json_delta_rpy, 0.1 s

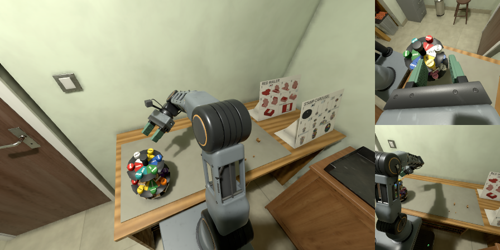R 423 142 275, -42 77 -48, 88 48 1, 48. Base. Camera 18 136 664, 70 -27 -66, -37 -93 0

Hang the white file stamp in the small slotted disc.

{"arm": {"position": {"x": 6.6, "y": -12.8, "z": 7.2}, "rotation": {"roll": 0.1, "pitch": 0.2, "yaw": 0.2}, "grip": 0.88}}
